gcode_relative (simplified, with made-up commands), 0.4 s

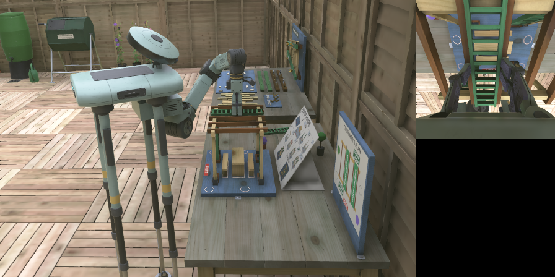R 467 -171 315, 0 0 -100, -42 -91 0, 59. Base. Camera -305 -1862 962, 32 86 -39, 93 -36 -4

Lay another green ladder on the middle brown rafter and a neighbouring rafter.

G91 G1 X0.2 Y-0.1 Z-4.1 A0.0 B0.0 C0.0 S49.3
